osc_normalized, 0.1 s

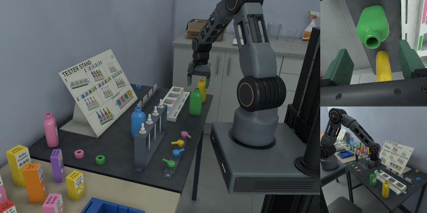R 190 -411 152, 0 1 -100, 93 -36 0, 74. Base. Camera 404 788 609, -3 -90 -44, -100 2 2

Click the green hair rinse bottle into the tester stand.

[0.008, 0.023, -0.045, 0.000, 0.000, 0.000, -0.57, 0.000, 0.000, 0.000]
